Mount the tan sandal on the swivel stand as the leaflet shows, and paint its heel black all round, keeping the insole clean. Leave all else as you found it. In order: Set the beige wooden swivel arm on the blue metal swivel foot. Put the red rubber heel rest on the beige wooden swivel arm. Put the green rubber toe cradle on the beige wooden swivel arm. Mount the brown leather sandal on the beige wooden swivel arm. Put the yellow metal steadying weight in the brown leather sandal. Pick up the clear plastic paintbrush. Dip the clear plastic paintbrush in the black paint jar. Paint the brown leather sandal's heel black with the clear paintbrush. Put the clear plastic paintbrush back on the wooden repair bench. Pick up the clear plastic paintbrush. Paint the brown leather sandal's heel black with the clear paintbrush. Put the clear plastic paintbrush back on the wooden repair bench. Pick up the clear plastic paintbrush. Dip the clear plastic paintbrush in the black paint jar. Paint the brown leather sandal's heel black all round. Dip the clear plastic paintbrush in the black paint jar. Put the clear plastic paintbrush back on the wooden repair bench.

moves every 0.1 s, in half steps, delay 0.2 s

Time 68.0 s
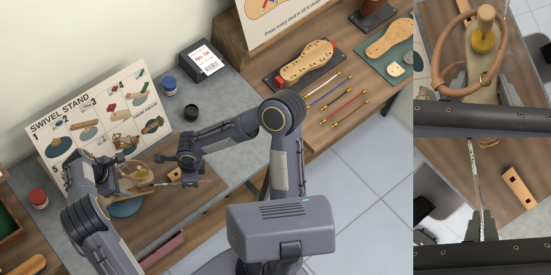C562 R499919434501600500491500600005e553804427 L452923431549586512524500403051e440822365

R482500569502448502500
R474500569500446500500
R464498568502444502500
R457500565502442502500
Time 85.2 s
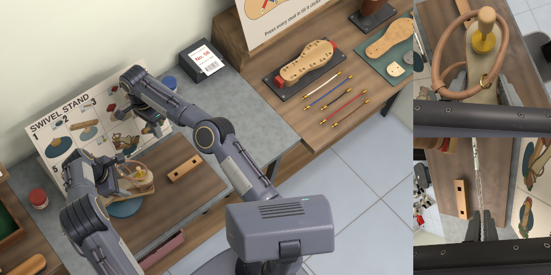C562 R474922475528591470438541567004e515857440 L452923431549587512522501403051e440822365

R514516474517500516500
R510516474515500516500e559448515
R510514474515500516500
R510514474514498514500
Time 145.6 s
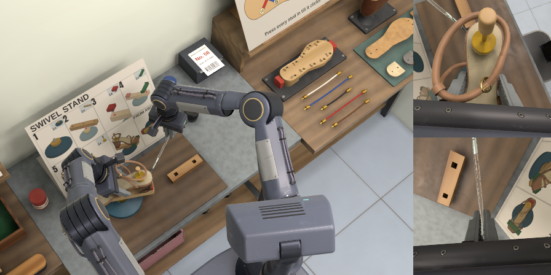C562 R485924477508600495412510546004e543834446 L451923431549587511521501402050e440823365

R463492493483524480500
R466494491483522484500
R479496493490514489500
R493496495495506495500
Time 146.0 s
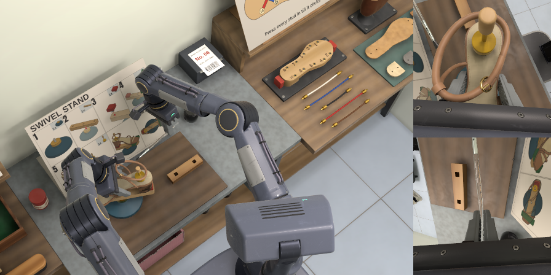C562 R482922478524594476433534566004e528847445 L451923431549586511521500402050e440823365

R499498496
hold
hold
hold
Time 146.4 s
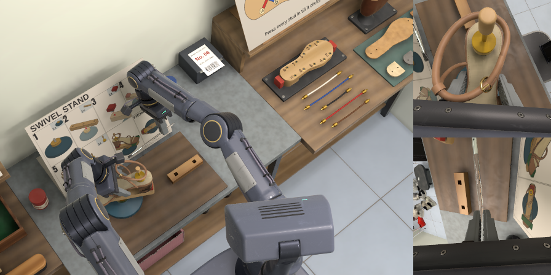C562 R479922477527591470440541569004e520855442 L451923431549586511521500402050e440823365

R515490520510494497500
R529482546521488493500
R544472576535480491500
R555466597547476487500
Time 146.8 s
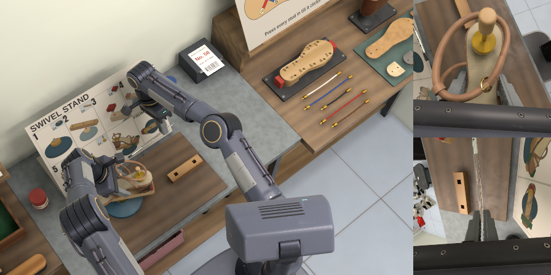C562 R479921479529592472439540569004e520855442 L451923431549586511521500402050e440823365

R558462603551474486500
R558458601553472486500
R556460593554472484500
R555462585554472484500
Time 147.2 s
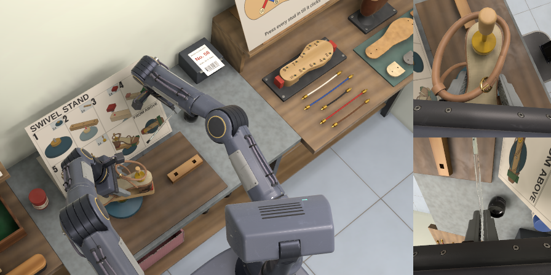C562 R490915498538592505431525568004e524845442 L451923431549586511521500402050e440823365

R557464581554470484500e533446493
R558466576556470485500e529452492
R553476567551472486500e517470493
R543488556545476487500
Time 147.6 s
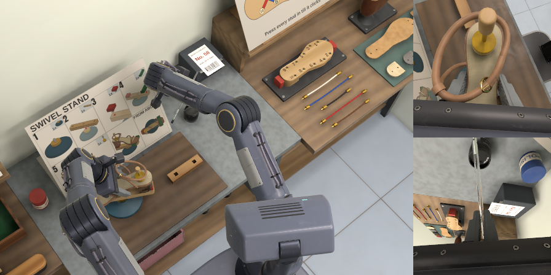C562 R502907517543577547420509559004e531832441 L451923431549586511521500402050e440823365

R523512535529484492500
R504534516516492496500
R493548493
R489550477
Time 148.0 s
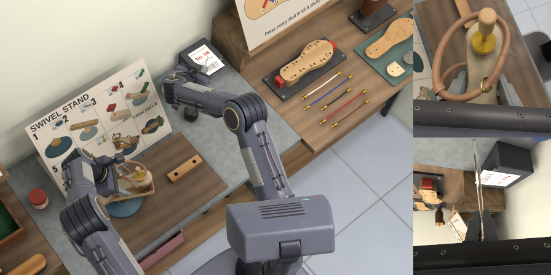C562 R510905529539554575411500546004e533828439 L451923431549587511521500402050e440823365

R488538473
R491526481
R496514488
hold
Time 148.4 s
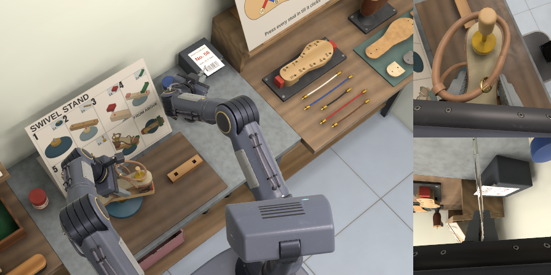C562 R508915526538552576411500545004e528833440 L451923431549586511521500402050e440823365

R502498498
hold
hold
hold
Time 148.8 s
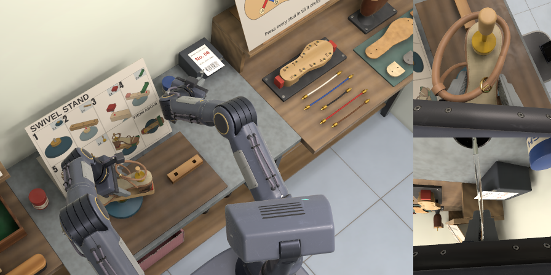C562 R508917525538552576411500545004e528834440 L451923431549586511521500402050e440823365

R502490502
R505482507
R510468515
R513456518
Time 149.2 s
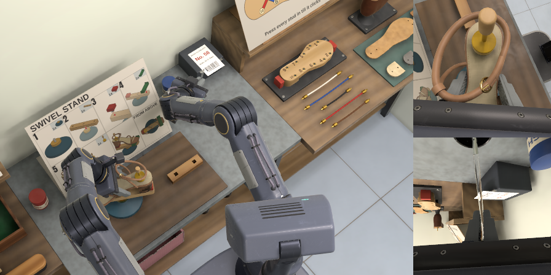C562 R508917526538552576411500545004e528834440 L451923431549586511521500402050e440823365

R512450514
R509452505496502503500
R495466482486506504500
R480480463477514508500
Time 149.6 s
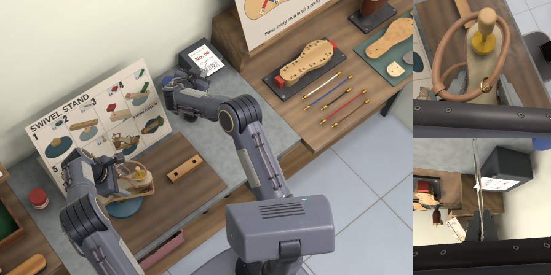C562 R510909529538552576411500545004e531830440 L451923431549586511521500402050e440823365

R466500448467520509500
R457514440457522512500
R454526434453524513500
R455528430453524513500
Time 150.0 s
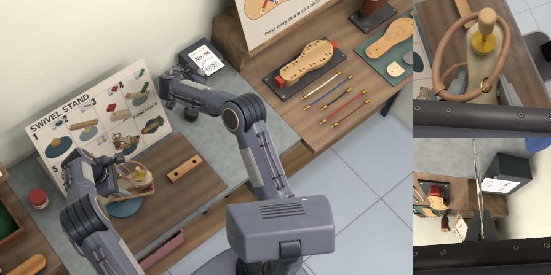C562 R506905523542565563415503553004e532828439 L451923431549587511521500402050e440823365

R449532419450526516500
R448534411450528516500
R450536406451526513500
R452534406453524513500
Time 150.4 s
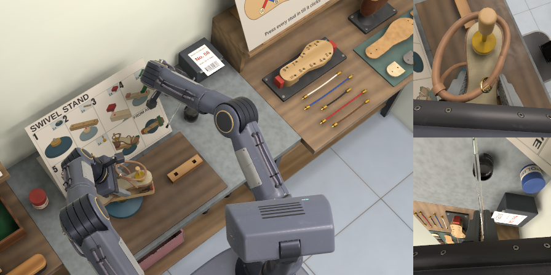C562 R496911508542586529425515564004e528837441 L451923431549586511521500402050e440823365

R451534400453526513500
R450534398455526513500
R464524422467518509500
R478514449479512507500
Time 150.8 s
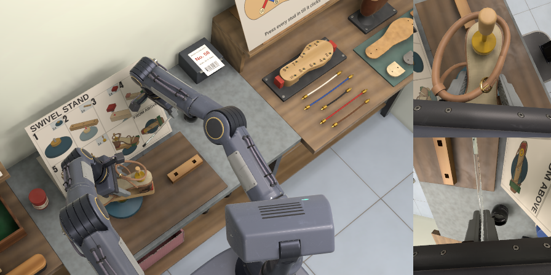C562 R485918488534593489435532569004e521849442 L451923431549586511521500402050e440823365

R492506475490506503500
R499502490
hold
R502498498500500500500
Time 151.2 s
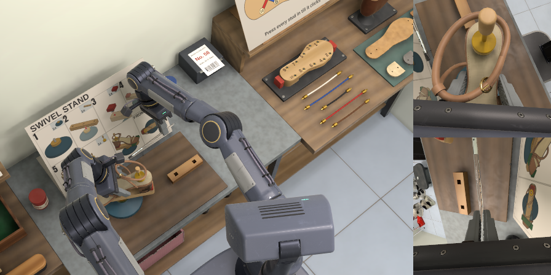C562 R479922477527591470440540569004e520854442 L451923431549586511521500402050e440823365

hold
hold
hold
hold
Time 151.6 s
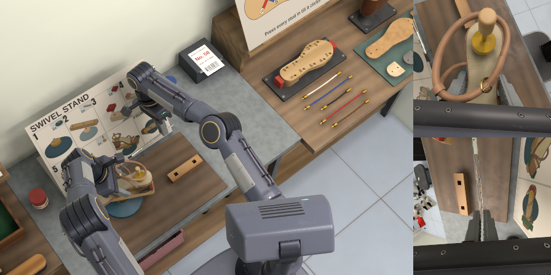C562 R479922477527591470440541569004e519855442 L451923431549586511521500402050e440823365

R503498495
hold
hold
hold
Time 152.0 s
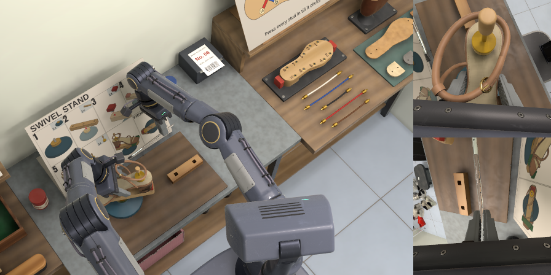C562 R479922477527591470440541569004e520854442 L451923431549586511521500402050e440823365

hold
hold
hold
hold
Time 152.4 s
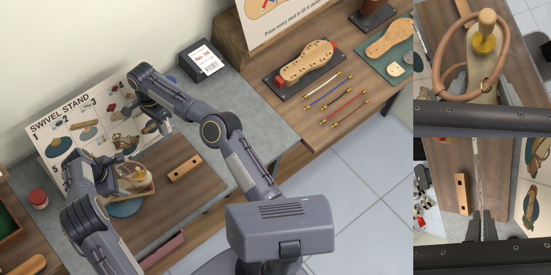C562 R479922477527591470440541569004e520854442 L451923431549586511521500402050e440823365

hold
hold
hold
hold
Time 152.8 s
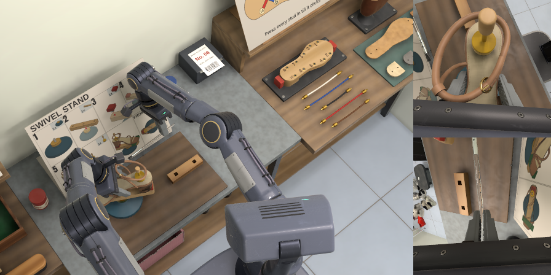C562 R479922477527591470440541569004e520854442 L451923431549586511521500402050e440823365

hold
hold
hold
L502498498
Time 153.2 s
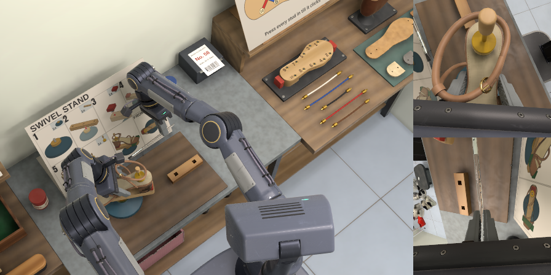C562 R479922477527591470440541569004e520854442 L451923431549586511521500402050e440823365

L504496499
L506496499
L510496500
L512496500
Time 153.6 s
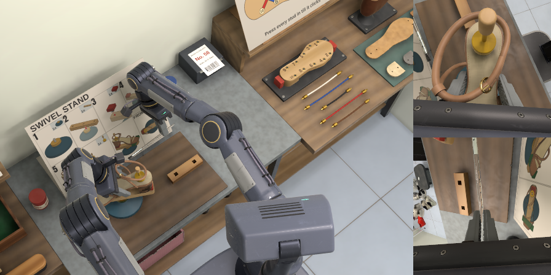C562 R479922477527591470440541569004e520854442 L451923431549587511522500402050e440823365

L512498500
L508500501
L504502499500500500520
hold
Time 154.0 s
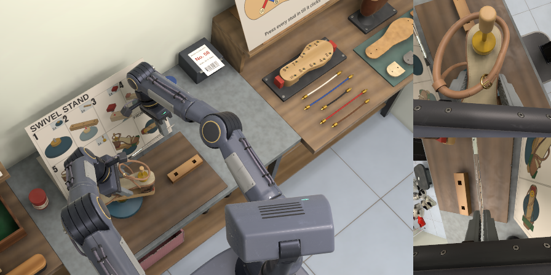C562 R479922477527591470440541569004e520854442 L453923431549587511521500402050e441822365

hold
hold
hold
hold
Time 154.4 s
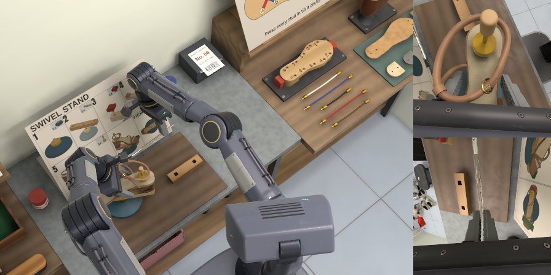C562 R479922477527591470440541569004e520854442 L454923431549587511521500402069e441822366

L500498498
L495498497500502500500
L491498495
L491500495500502500500
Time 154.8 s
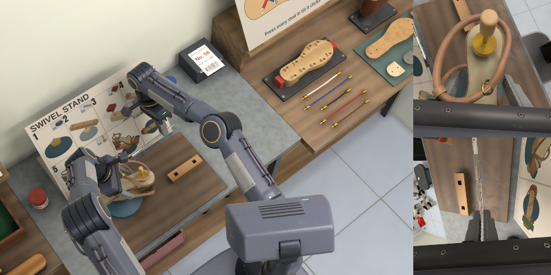C562 R479922477527591470440541569004e520854442 L454923431549587511521500402070e441823366

L491500495
hold
L497498496
L500498498500502500463
